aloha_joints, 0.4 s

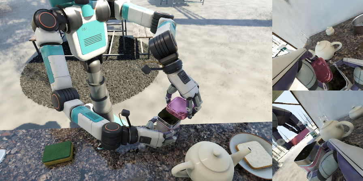R joints 33 18 -11 71 89 -53 13, 647 -91 64, -2 97 -24, 100 1 -1, 73, tips 16 5 124, 21 93 122, 4 92 124, -12 95 121, -28 94 102. L joints 88 6 -79 66 50 -76 57, 673 -72 164, 3 0 -100, -100 6 -3, 76, tips 14 -1 123, 21 -92 122, 4 -91 123, -13 -90 119, -28 -87 105. Torso joints 450. Camera 818 -439 572, -52 54 -66, 73 69 -1
[1.532, 0.107, -1.384, 1.154, 0.867, -1.326, 1.003, 0.81, 0.014, -0.001, 0.123, 0.021, -0.092, 0.122, 0.004, -0.091, 0.123, -0.013, -0.090, 0.119, -0.028, -0.087, 0.105, 0.583, 0.306, -0.188, 1.236, 1.546, -0.926, 0.228, 0.78, 0.016, 0.005, 0.124, 0.021, 0.093, 0.122, 0.004, 0.092, 0.124, -0.012, 0.095, 0.121, -0.028, 0.094, 0.102, 0.450]

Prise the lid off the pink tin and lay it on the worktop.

[1.507, 0.116, -1.335, 0.936, 0.978, -1.141, 0.630, 0.66, 0.016, -0.056, 0.107, 0.020, -0.060, 0.122, 0.004, -0.073, 0.121, -0.011, -0.078, 0.120, -0.028, -0.087, 0.105, 0.583, 0.306, -0.188, 1.236, 1.547, -0.926, 0.229, 1.00, 0.015, -0.011, 0.122, 0.021, 0.105, 0.119, 0.004, 0.105, 0.123, -0.012, 0.106, 0.119, -0.029, 0.102, 0.098, 0.450]
